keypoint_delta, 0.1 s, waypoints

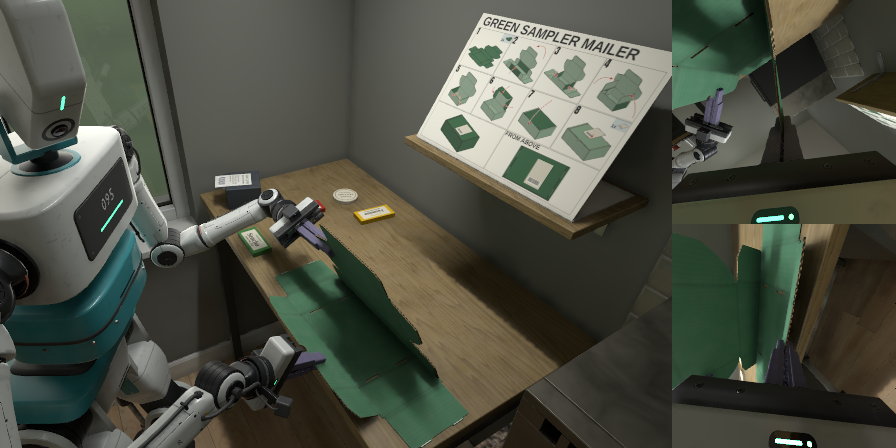R -24 743 603, 56 54 63, -46 83 -31, 3. L 1 610 804, 60 -3 -80, 73 -40 56, 2. Base. Camera 775, 1 56 83, 100 -2 0

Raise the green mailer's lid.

R501502504491510499495502501 L461537463492505494503511504 B500500500
